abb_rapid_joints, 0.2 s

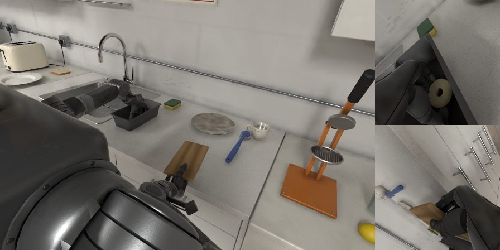R joints 28 28 -76 123 -27 -80 -113, 423 -42 71, 96 21 21, 22 -4 -97, 9, tips 15 35 124, 21 59 126, 4 59 125, -13 55 122, -28 55 110. L joints 56 28 -28 45 39 -57 -2, 671 384 11, 0 0 -100, -100 -2 0, 40, tips 15 -9 116, 15 -83 116, 6 -45 64, -10 -42 57, -22 -42 52. Torso joints 380. Camera -62 -307 552, 76 42 -49, 52 -85 7
T_ROB_R: MoveAbsJ [28.5,28.1,-75.6,123.2,-27.2,-79.7,-112.5], vmax, fine, tool0;
T_ROB_R: g_MoveTo 8.6;
T_ROB_R: Set_thumb [14.5,35.4,124.2];
T_ROB_R: Set_index [20.5,59.4,125.7];
T_ROB_R: Set_middle [3.7,58.6,125.4];
T_ROB_R: Set_ring [-12.8,55.3,121.7];
T_ROB_R: Set_little [-27.9,54.8,109.7];
T_ROB_L: MoveAbsJ [55.6,28.2,-27.7,45.0,39.4,-57.3,-1.8], vmax, fine, tool0;
T_ROB_L: g_MoveTo 40.1;
T_ROB_L: Set_thumb [14.7,-8.8,115.6];
T_ROB_L: Set_index [15.0,-83.2,115.6];
T_ROB_L: Set_middle [6.2,-44.6,64.2];
T_ROB_L: Set_ring [-10.4,-42.3,57.2];
T_ROB_L: Set_little [-21.8,-41.6,52.0];
Set_torso [379.7];

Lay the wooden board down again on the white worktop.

T_ROB_R: MoveAbsJ [28.5,28.1,-75.6,123.2,-27.4,-79.6,-112.4], vmax, fine, tool0;
T_ROB_R: g_MoveTo 0.0;
T_ROB_R: Set_thumb [13.7,49.5,119.2];
T_ROB_R: Set_index [20.2,49.4,122.4];
T_ROB_R: Set_middle [3.8,56.5,124.8];
T_ROB_R: Set_ring [-12.2,51.3,120.2];
T_ROB_R: Set_little [-27.9,54.7,109.7];
T_ROB_L: MoveAbsJ [55.8,28.2,-27.7,44.8,39.5,-57.3,-2.0], vmax, fine, tool0;
T_ROB_L: g_MoveTo 47.3;
T_ROB_L: Set_thumb [14.1,-0.9,123.7];
T_ROB_L: Set_index [15.0,-89.7,125.5];
T_ROB_L: Set_middle [6.2,-44.1,69.2];
T_ROB_L: Set_ring [-10.4,-40.8,60.2];
T_ROB_L: Set_little [-21.3,-39.6,54.5];
